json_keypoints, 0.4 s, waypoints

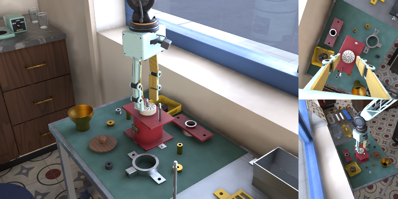R 588 -581 153, 0 0 -100, -95 -32 0, 70. Base. Camera 68 -1357 677, 49 72 -49, 82 -57 -2
{"arm": {"points": [587.7, -580.5, 272.8, 630.6, -566.2, 152.9, 545.3, -595.2, 152.7]}, "base": [0.0, 0.0, 0.000]}

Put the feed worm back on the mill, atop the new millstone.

{"arm": {"points": [585.2, -500.4, 277.0, 627.8, -486.0, 157.0, 542.5, -514.9, 157.1]}, "base": [0.1, -0.1, 0.000]}
